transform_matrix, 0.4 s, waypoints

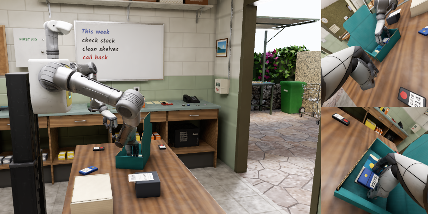R 461 -23 32, -1 -1 -100, 37 93 -1, 69, tips 11 5 134, 25 90 135, 7 90 135, -12 91 131. L 358 251 138, 6 -6 -100, -70 70 -9, 0, tips 22 -48 87, 19 -51 134, 6 -47 80, -11 -43 72. Base. Camera 281 -1539 619, 23 96 -17, 97 -23 0
right matrix: -0.931 0.365 -0.006 0.461 0.365 0.931 -0.006 -0.023 0.003 -0.008 -1.000 0.032; gripper: 0.069; thumb: 0.011 0.005 0.134; index: 0.025 0.090 0.135; middle: 0.007 0.090 0.135; ring: -0.012 0.091 0.131
left matrix: -0.707 -0.705 0.061 0.358 -0.707 0.705 -0.060 0.251 0.000 -0.085 -0.996 0.138; gripper: 0.000; thumb: 0.022 -0.048 0.087; index: 0.019 -0.051 0.134; middle: 0.006 -0.047 0.080; ring: -0.011 -0.043 0.072
base: 0.000 0.000 0.000

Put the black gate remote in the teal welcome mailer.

right matrix: -0.931 0.365 -0.006 0.460 0.365 0.931 -0.007 -0.023 0.003 -0.008 -1.000 0.055; gripper: 0.067; thumb: 0.012 0.009 0.134; index: 0.025 0.091 0.135; middle: 0.007 0.091 0.135; ring: -0.012 0.092 0.131
left matrix: -0.707 -0.705 0.060 0.358 -0.707 0.705 -0.059 0.251 -0.001 -0.084 -0.996 0.138; thumb: 0.023 -0.047 0.087; index: 0.018 -0.053 0.135
